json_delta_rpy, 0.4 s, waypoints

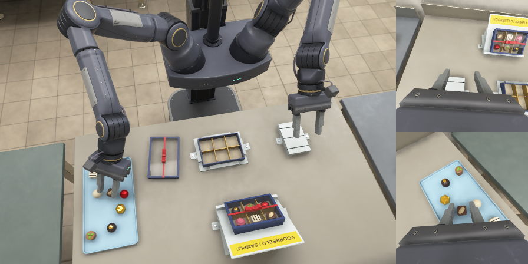R 579 -495 49, 52 -33 -79, -53 -85 0, 36. L 560 135 147, 67 -3 -74, -4 -100 0, 60. Camera 827 -290 851, -43 12 -89, 22 97 3

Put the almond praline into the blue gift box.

{"right": {"position": {"x": 0.3, "y": 1.9, "z": -12.2}, "rotation": {"roll": 0.0, "pitch": -0.3, "yaw": 1.4}}, "left": {"position": {"x": 0.0, "y": -0.1, "z": 0.0}}}
